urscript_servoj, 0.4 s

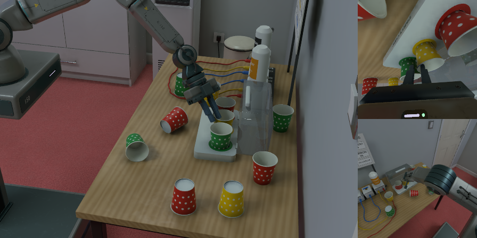R joints -28 65 -29 78 -14 15 81, 778 35 90, 53 -34 -78, 69 71 16, 16. Torso joints 550. Base. Camera 857 -1207 856, -13 84 -53, 99 17 2
servoj([-0.4862, 1.1341, -0.5129, 1.3577, -0.2510, 0.2684, 1.4077])
rq_move(218)
set_torso([0.550])
set_base([0.000, 0.000, 0.0000])

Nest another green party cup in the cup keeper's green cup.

servoj([-0.2998, 0.9319, -0.2856, 1.4414, -0.2461, 0.4155, 1.2829])
rq_move(194)
